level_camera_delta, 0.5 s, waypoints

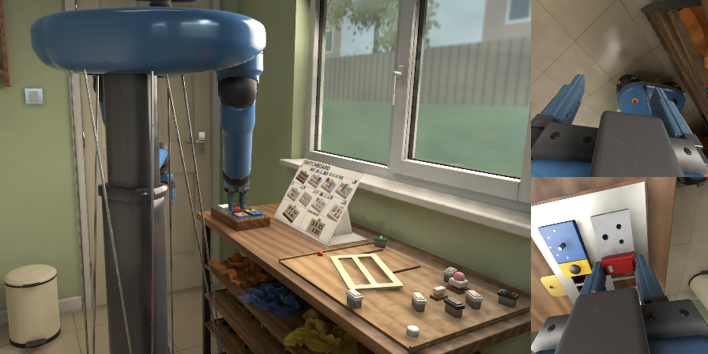R -113 476 1806, 0 100 0, -86 0 -51, 44. L -449 471 1884, 0 100 0, 94 0 -35, 94. Base. Camera 548, 0 18 98, 100 -2 0

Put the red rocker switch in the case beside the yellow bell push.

R499518499500500500490 L500500500 B500500500
